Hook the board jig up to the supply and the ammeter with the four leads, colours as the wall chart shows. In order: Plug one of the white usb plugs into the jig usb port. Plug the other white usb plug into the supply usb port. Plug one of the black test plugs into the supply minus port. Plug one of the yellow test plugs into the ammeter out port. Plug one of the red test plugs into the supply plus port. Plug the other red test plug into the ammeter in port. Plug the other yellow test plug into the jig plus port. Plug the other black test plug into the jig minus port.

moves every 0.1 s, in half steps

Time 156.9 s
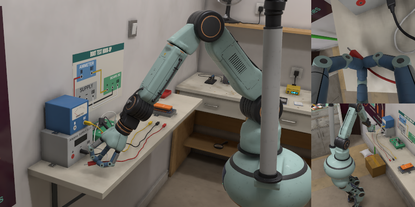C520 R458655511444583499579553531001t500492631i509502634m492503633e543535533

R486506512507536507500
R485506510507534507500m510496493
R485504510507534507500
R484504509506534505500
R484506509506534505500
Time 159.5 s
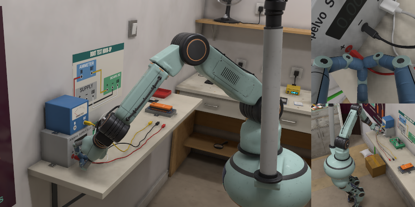C520 R444659520450573546576563482001t500492631i509503634m492503633e531553520

R494500502
R492500503
R491500504
R489498505
R486498505
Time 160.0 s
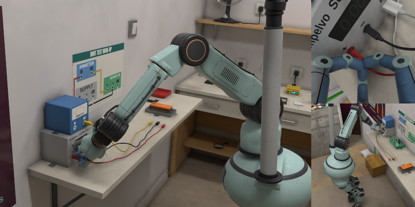C520 R443658521450573546576563483001t500493631i509504634m492504633e530553520

R485500506
R484502508i489495493
R482502510
R486502507
hold
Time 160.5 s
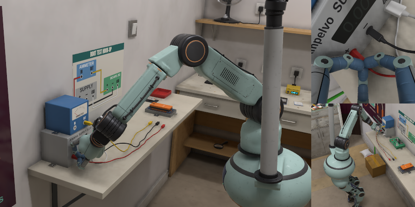C520 R442658521450573546576563483002t500493630i509504634m492505633e530554520

hold
R492502503
R498502501
R502502499
R506500498
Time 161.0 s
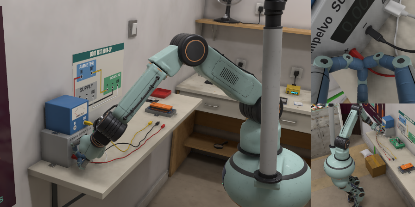C520 R442659521450573546576563483001t500492631i508503634m492503633e530553520

R506500498
hold
Rt500503498
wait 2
Rt500500499i494499494m506499495
Rt500494501i502504497m498504498
Rt500490502i507507499m492507499
Rt500491502i508507500m491508500
